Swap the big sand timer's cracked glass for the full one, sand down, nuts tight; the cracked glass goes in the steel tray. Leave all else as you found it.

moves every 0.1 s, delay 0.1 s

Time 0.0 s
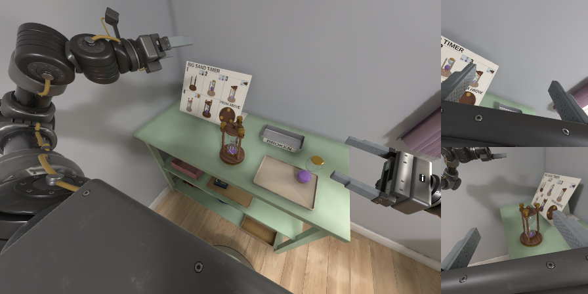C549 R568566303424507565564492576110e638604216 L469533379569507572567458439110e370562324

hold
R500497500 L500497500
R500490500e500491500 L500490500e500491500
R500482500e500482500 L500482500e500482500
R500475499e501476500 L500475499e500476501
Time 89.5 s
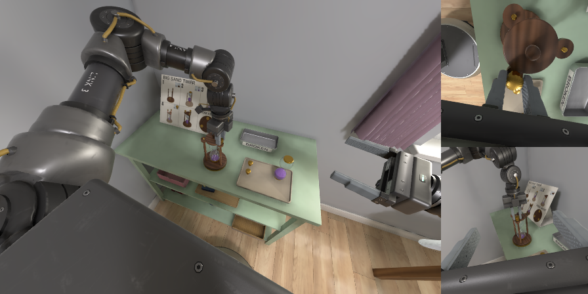C549 R568566303424507565564492576110e638604216 L499614359500600500546500589024e442523354

L500499500500441500500e499501500
L500499500500441500500e502494498
L500499500500441500500
L500499500500440500500
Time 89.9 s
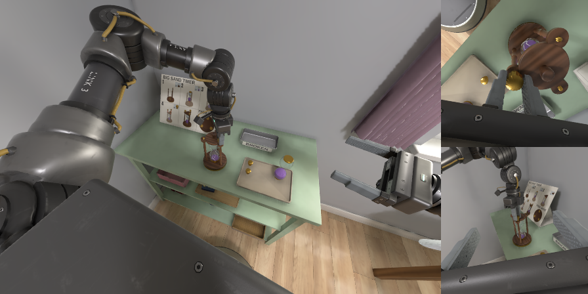C549 R568566303424507565564492576110e638604217 L499614359500600500465500594024e442522354

L500499500500445500500e498506502
L500500500500464500500
L500500500500485500500
hold
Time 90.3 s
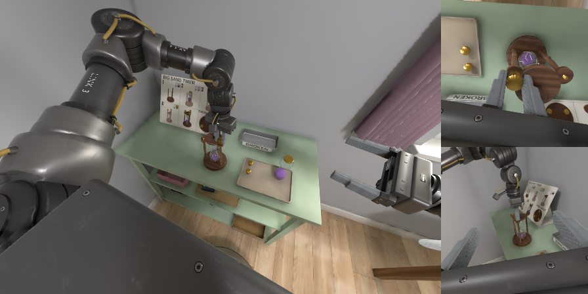C549 R568566303424507565564492576110e638604216 L499614359500600500412500548024e442524355

hold
L500500500500500500510
L500500500500500500508
hold
hold
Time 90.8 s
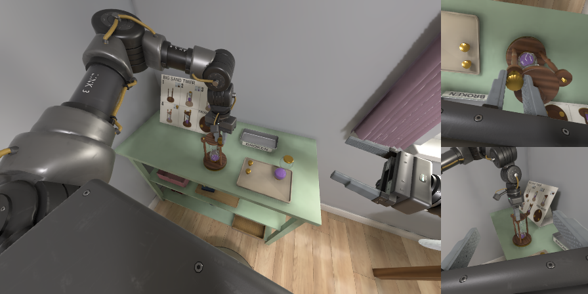C549 R568566303424507565564492576110e638604216 L499614359500600500411500545026e442524355

L499500499500504500500
L499500499500524500500
L500499500500545500500e501493498
L500499500500556500500
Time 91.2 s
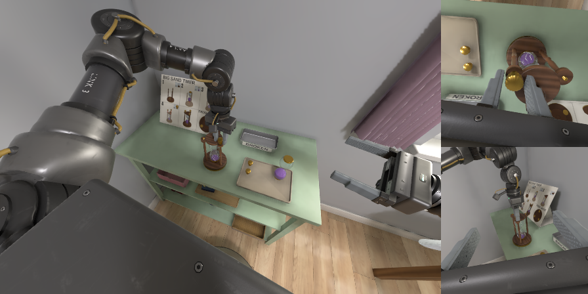C549 R568566303424507565564492576110e638604216 L498614359500600500417500556032e441524355

L500499500500558500500e502491497
L500500500500559500500
L500500500500560500500
L500500500500559500500e502491497
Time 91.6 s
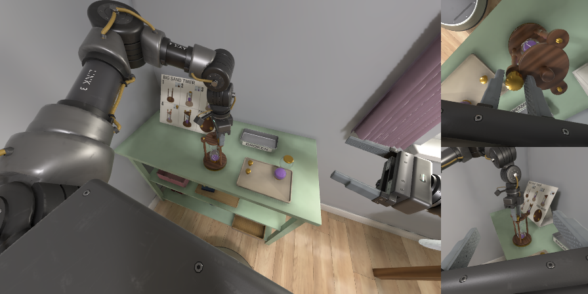C549 R568566303424507565564492576110e638604217 L498614359500600500483500599032e442521354

L500500500500559500500
L500500499500559500500
L500499499500559500500e503492497
L500499500500560500500
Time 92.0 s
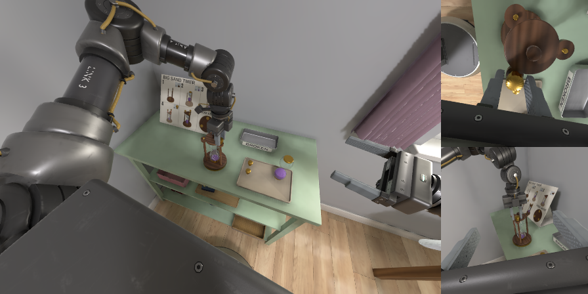C549 R568566303424507565564492576110e638604217 L498614359500600500562500579032e443518353

L500500500500559500500
L500500500500559500500
L500500500500559500500e500499500
L500500500500560500500
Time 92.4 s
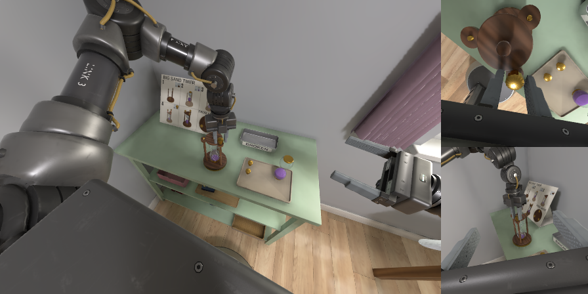C549 R568566303424507565564492576110e638604216 L499614359500600500600500507032e444516352

L500500500500560500500
L500499500500560500500e498501500
L500500500500559500500
L499500500500559500500
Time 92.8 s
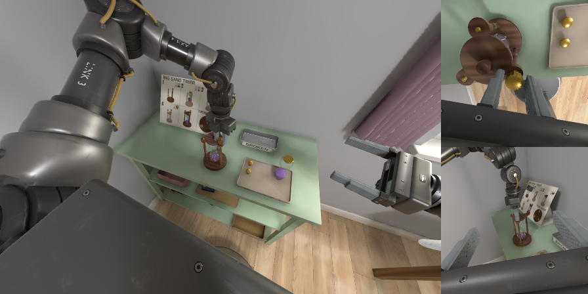C549 R568566303424507565564492576110e638604216 L499614359500600500572500430032e444515352

L500500500500559500500e499499500
L500500500500559500500
L500500500500559500500
L500499500500559500500
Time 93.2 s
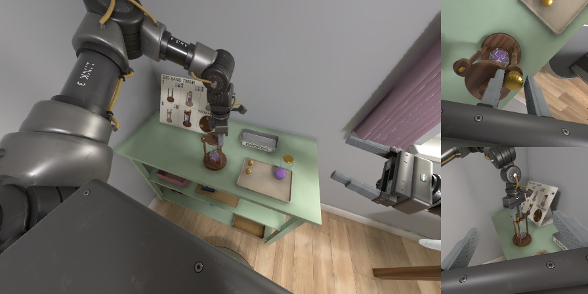C549 R568566303424507565564492576110e638604217 L499614359500600500496500400032e444515352

L500500500500559500500e498504502
L500500500500559500500
L499500500500559500500
L499500500500559500500
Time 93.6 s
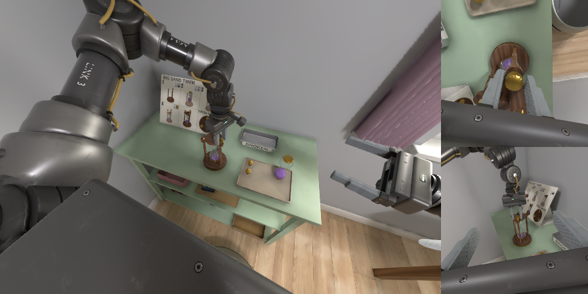C549 R568566303424507565564492576110e638604216 L498614359500600500424500435032e444515352

L500500500500555500500
L500500500500536500500
L500499500
L500500500500503500500
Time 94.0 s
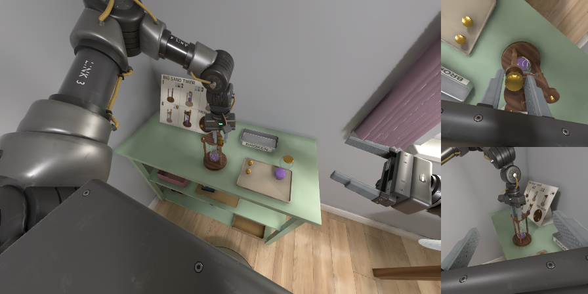C549 R568566303424507565564492576110e638604216 L498614359500600500400500501032e445514351

L500500500500500500468
hold
hold
hold
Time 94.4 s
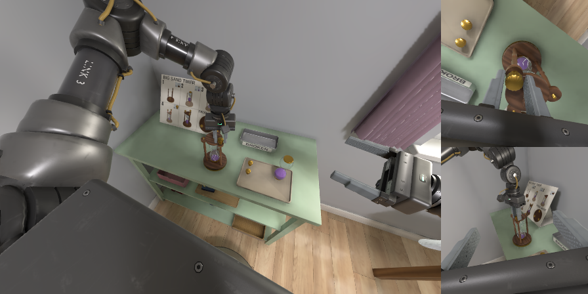C549 R568566303424507565564492576110e638604216 L499614359500600500400500504025e445513351

hold
hold
L500499500500477500500
L500499500500454500500
L499499500500442500500
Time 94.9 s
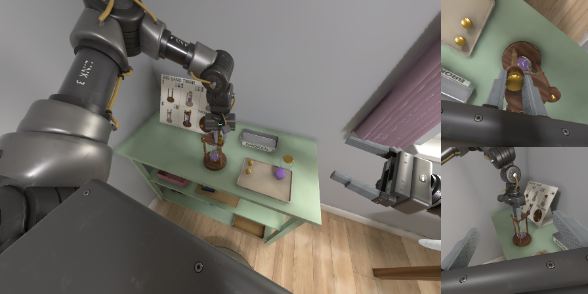C549 R568566303424507565564492576110e638604216 L499614359500600500400500493024e445514351

L499499500499441500500e498506502
L499500500499441500500
L499500500500441500500
L499499500500440500500
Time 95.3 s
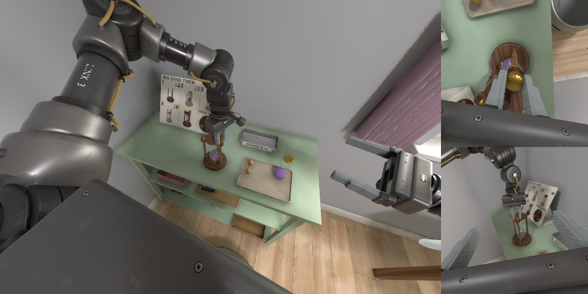C549 R568566303424507565564492576110e638604217 L498614359500600500437500423024e443517352

L499499500500440500500
L499500500500441500500e499505502
L500500499500441500500
L499500499500441500500
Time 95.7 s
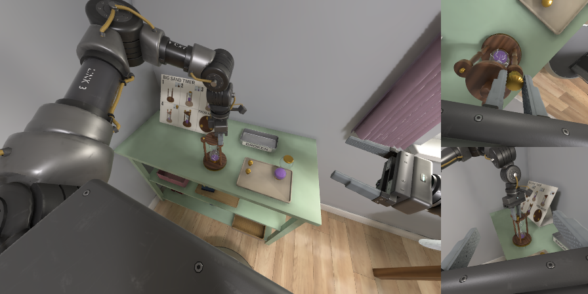C549 R568566303424507565564492576110e638604216 L499614359500600500516500401024e442520353

L499499499499441500500
L499499500499440500500
L500500500500440500500e499503501
L500500500500441500500e502494498
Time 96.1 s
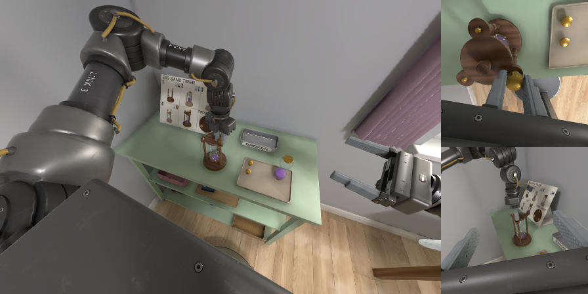C549 R568566303424507565564492576110e638604216 L498614359500600500584500446024e441524354

L500500500500441500500
L500500500500442500500
L500500500500441500500e499502501
L500499500500440500500e501494498
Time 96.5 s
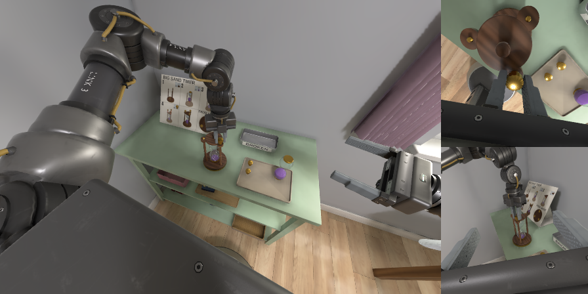C549 R568566303424507565564492576110e638604216 L498614359500600500597500525024e441523355

L500499500500440500500
L500500500500441500500e500501500
L500500500500442500500
L500500500500441500500e501496499
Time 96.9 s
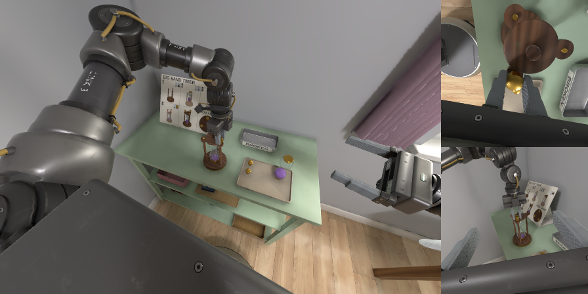C549 R568566303424507565564492576110e638604217 L498613359500600500545500589024e441523354

L500499500500440500500
L500500500500440500500e500500500
L500499500500441500500
L500500500500441500500e500500500
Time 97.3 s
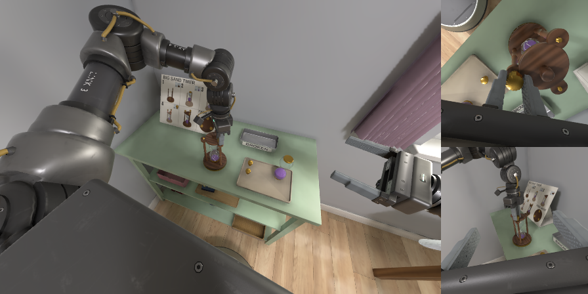C549 R568566303424507565564492576110e638604216 L498614359500600500464500593024e441523354

L500500500500444500500e501496499
L500500500500464500500
L500500500500485500500
hold
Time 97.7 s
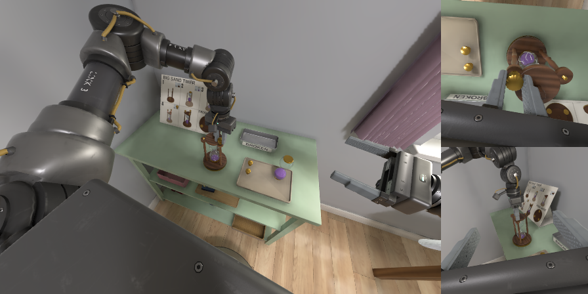C549 R568566303424507565564492576110e638604216 L498614359500600500412500547024e441523354

hold
L500500500500501500510
L500500500500501500508
L500500500500500500500
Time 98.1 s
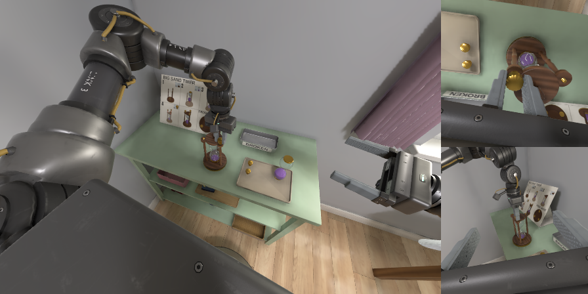C549 R568566303424507565564492576110e638604216 L498614359500600500411500545025e441523354

hold
L500499500500504500500
L500499500500523500500
L500500500500544500500e501494498
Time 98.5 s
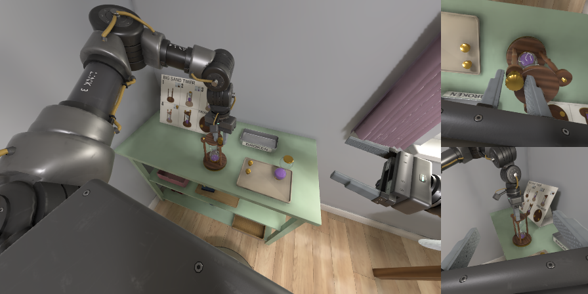C549 R568566303424507565564492576110e638604216 L498614359500600500412500547032e441523354

L500500500500556500500
L500500500500559500500
L500500500500560500500e503491497
L500500500500560500500
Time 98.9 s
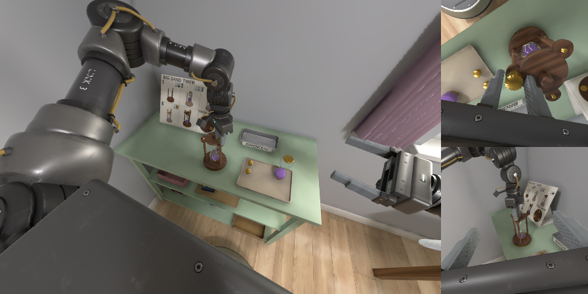C549 R568566303424507565564492576110e638604216 L498613359500600500463500593032e442521354

L500499500500559500500
L500499500500559500500e503492497
L500500500500559500500
L499500499500559500500
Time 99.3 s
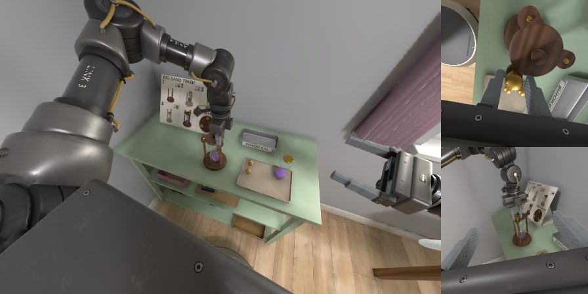C549 R568566303424507565564492576110e638604216 L499613359500600500544500590032e443517352

L500500499500559500500
L500500500500559500500e500500500
L500500500500559500500
L500500500500559499500
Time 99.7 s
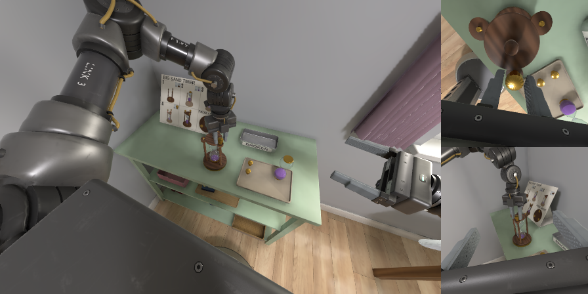C549 R568566303424507565564492576110e638604216 L499614359500600500596500527032e444516352

L500499500500560499500e499500500
L500500500500559500500
L500500500500559500500
L500500500500559500500e500500500
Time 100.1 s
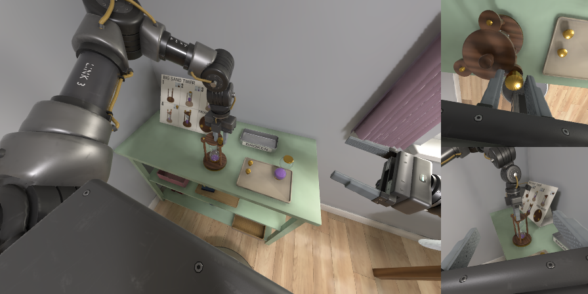C549 R568566303424507565564492576110e638604216 L499614359500600500585500447032e444515352

L500500500500560500500
L499500500500559500500
L499499500500559500500
L500500499500559500500e497504502
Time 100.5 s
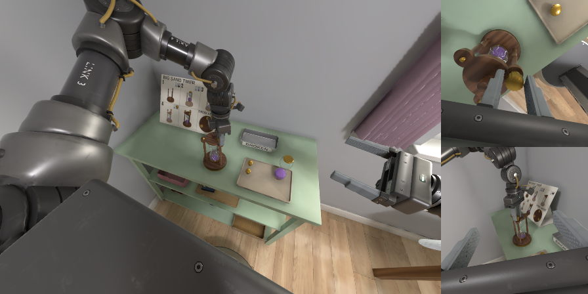C549 R568566303424507565564492576110e638604216 L499614359500600500517500401032e445515351

L500500500500559500500
L500500501500559500500
L500500501500560500500e499500500
L500500499500559500500
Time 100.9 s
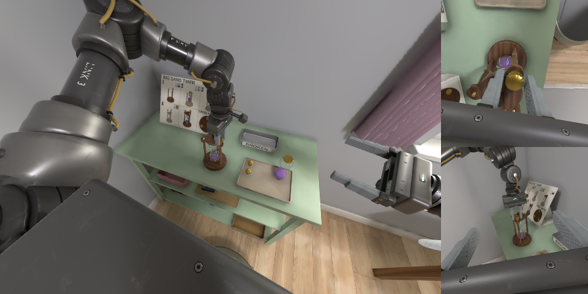C549 R568566303424507565564492576110e638604216 L499614359500600500438500421032e445515351

L500500499500559500500
L500499500500556500500
L499500500500536500500
hold
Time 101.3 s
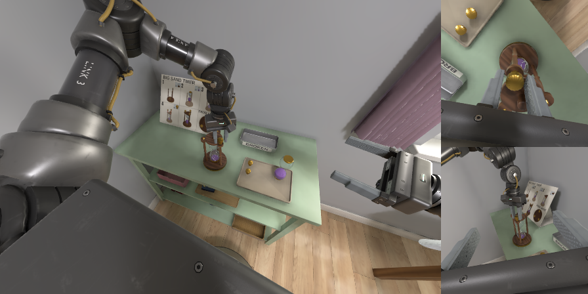C549 R568566303424507565564492576110e638604216 L499613359500600500400500491032e445514351

L500500500
L500500500500500500468
hold
hold
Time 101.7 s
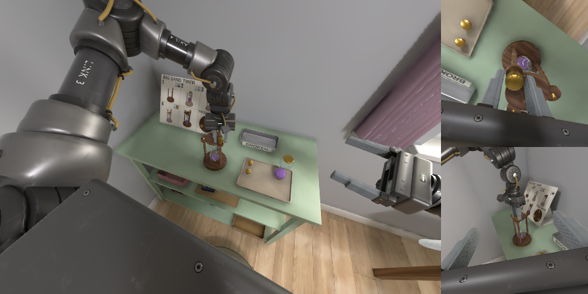C549 R568566303424507565564492576110e638604216 L498614359500600500400500504032e445514351

hold
hold
hold
L500500500500476500500
L500499500500453500500
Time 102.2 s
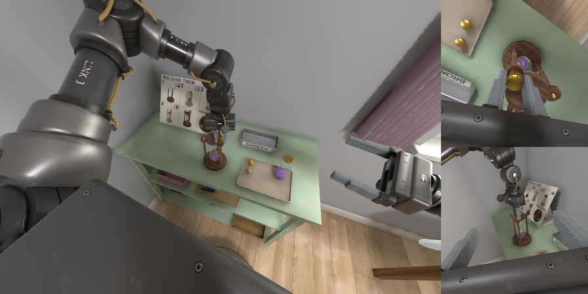C549 R568566303424507565564492576110e638604216 L498614359500600500400500504024e445514351

L500499500500442500500
L500500500500441500500
L500500500500441500500
L500500500500441500500
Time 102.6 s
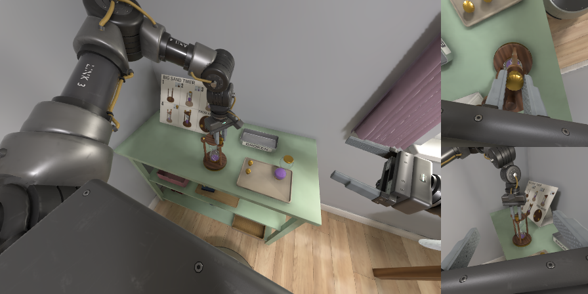C549 R568566303424507565564492576110e638604216 L498613359500600500423500437024e443517352

L500499500500441500500e497506502
L500499500500441500500
L500500500500441500500
L500500500500440499500e497506502
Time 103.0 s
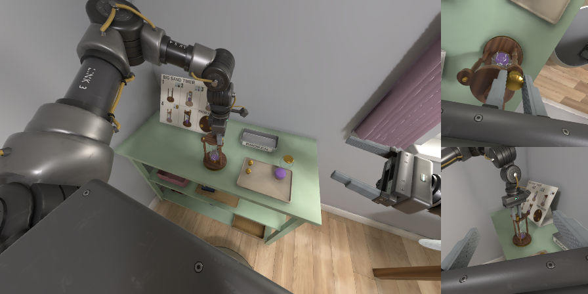C549 R568566303424507565564492576110e638604217 L498613359500600500495500400024e442520353

L500500500500441499500
L500500500500441500500
L500500500500441500500e500500500
L500499500500441500500e501495499
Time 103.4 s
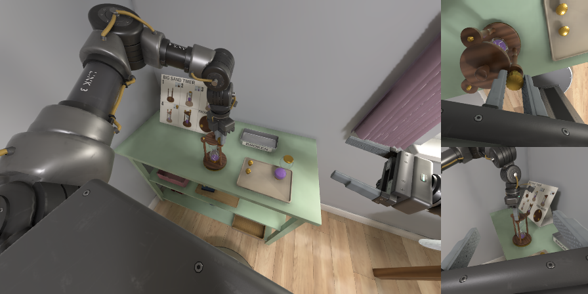C549 R568566303424507565564492576110e638604217 L498613359500600500571500429024e441523354

L500500500500441500500
L500500500500440500500
L500500500500441500500e501498499
L500500500500441500500e501494498
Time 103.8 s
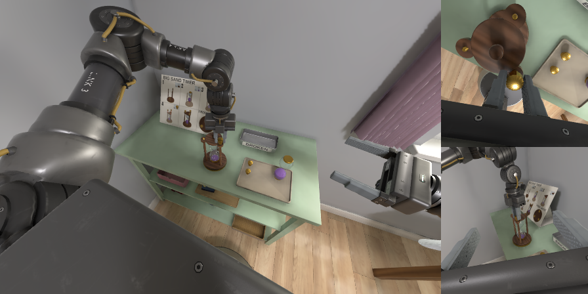C549 R568566303424507565564492576110e638604216 L498614359500600500600500505024e441524355

L500500500500441500500
L500499500500440500500e498504501
L500500500500440500500e500499500
L500500500500441500500e501496499
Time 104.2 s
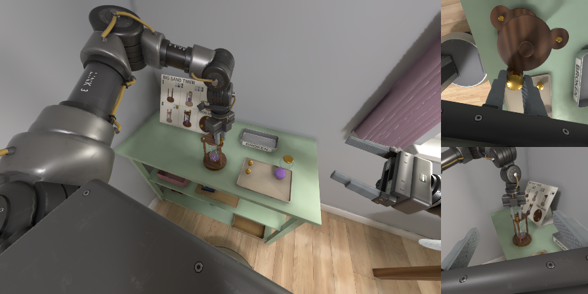C549 R568566303424507565564492576110e638604216 L498613359500600500563500578024e441523354

L500500500500441500500
L500500500500441500500e498503501
L500500500500441500500e500497499
L500499500500441500500e501495498
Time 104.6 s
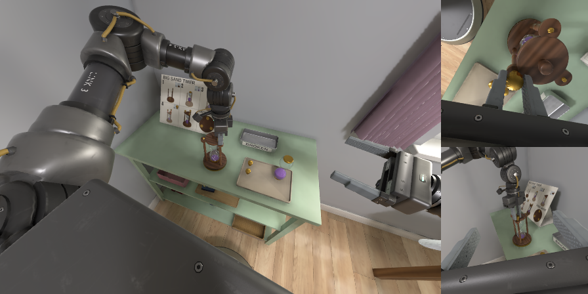C549 R568566303424507565564492576110e638604216 L498613359500600500485500599024e441523354

L500500500500440500500
L500500500500444500500
L500500500500464500500e499502501
hold
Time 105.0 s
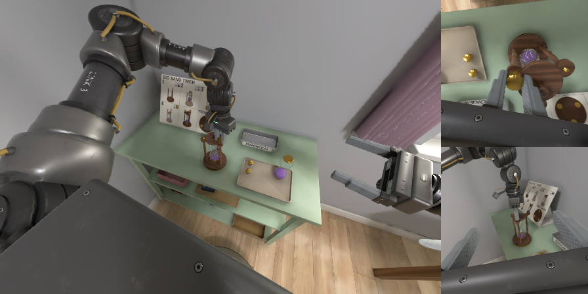C549 R568566303424507565564492576110e638604217 L498613359500600500417500556024e441523354

hold
L500500500500500500500
hold
L500500500500500500510
L500500500500500500508
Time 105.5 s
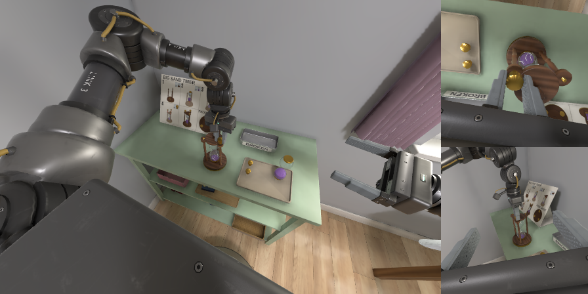C549 R568566303424507565564492576110e638604216 L499613359500600500411500545024e441523354

hold
hold
L500499500500512500500
L500499500500535500500
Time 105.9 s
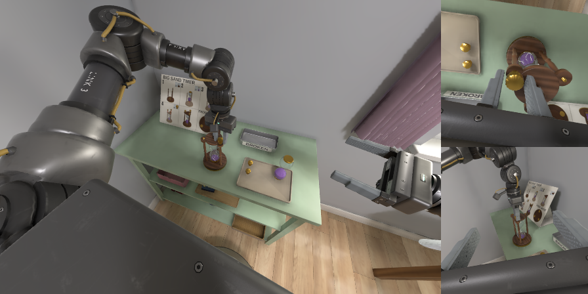C549 R568566303424507565564492576110e638604216 L499613359500600500411500545032e441523354

L500500500500552500500
L499500500500558500500e501493498
L499500500500559500500
L500500499500559500500e503490497
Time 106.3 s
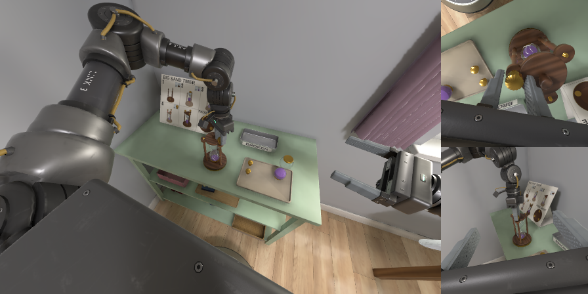C549 R568566303424507565564492576110e638604216 L498613359500600500454500589032e442522354

L500500499500559500500
L500499500500559500500
L500500500500559500500e503492497
L500500500500559500500
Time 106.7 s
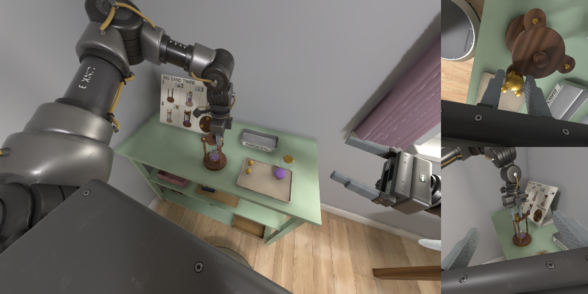C549 R568566303424507565564492576110e638604216 L498613359500600500535500594032e443519353

L500500500500560500500
L500500500500559500500e503493497
L500500500500559499500
L500499500500559499500e499500500
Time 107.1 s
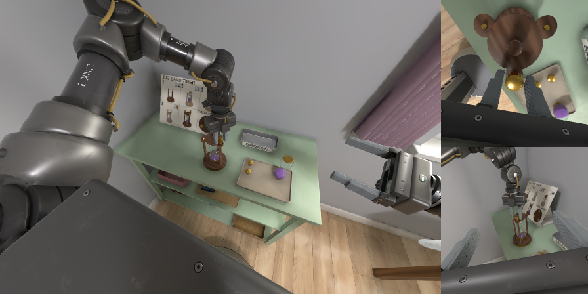C549 R568566303424507565564492576110e638604216 L499613359500600500593500537032e444516352

L500500500500559500500
L500500500500559500500
L500500500500559500500e500501500
L500500499500559500500
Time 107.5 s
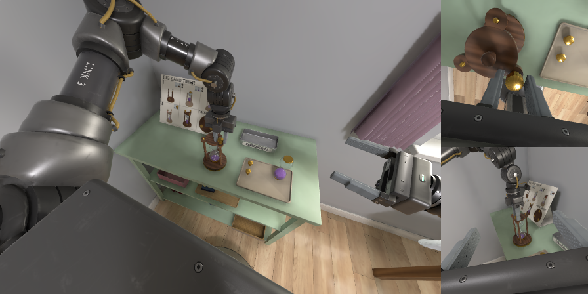C549 R568566303424507565564492576110e638604216 L499614359500600500590500456032e445515351

L499500500500560500500
L500499500500559499500e499499500
L500500500500559499500e497502501
L500500500500559500500
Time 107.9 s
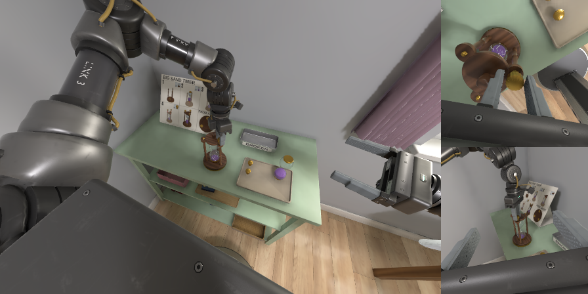C549 R568566303424507565564492576110e638604216 L499613359500600500527500404032e444515351

L500500500500559500500
L500499500500559500500e498503501
L499500500500559500500
L499500500500558500500
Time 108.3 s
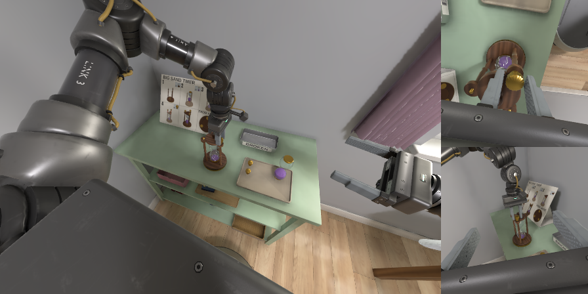C549 R568566303424507565564492576110e638604217 L499613359500600500447500415032e444514351

L500500500500559500500
L500500499500560500500
L500500500500547500500
L500499500500525500500
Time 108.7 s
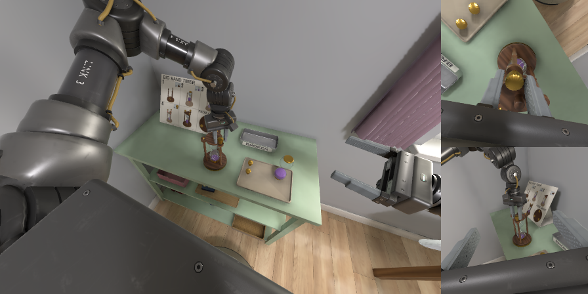C549 R568566303424507565564492576110e638604217 L498613359500600500402500482032e445513351

hold
L500500500
L500500500500500500468
hold
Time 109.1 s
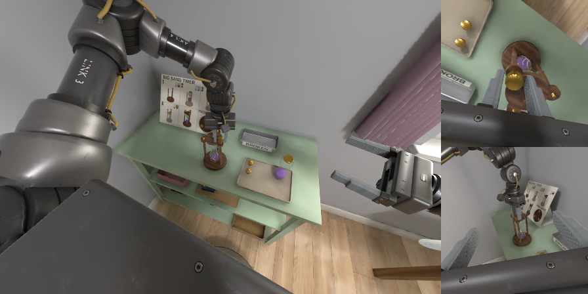C549 R568566303424507565564492576110e638604217 L498613359500600500400500504032e445512350

L500500500
hold
hold
hold
L500500500500476500500
